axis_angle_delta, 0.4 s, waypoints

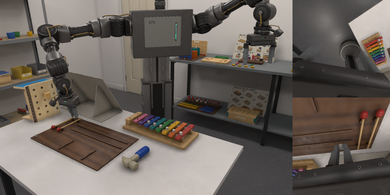R 317 -524 110, -21 14 -97, -57 -82 0, 13. L 536 353 401, 0 0 -100, 0 -100 0, 110. Base. Camera 1507 -284 643, -93 12 -36, 14 99 -3

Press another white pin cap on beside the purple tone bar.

right position: 1.8 15.3 0.0; rotation: 0.04 0.03 -1.00 4.3; gripper: 0.0
base: 0.0 0.0 0.0
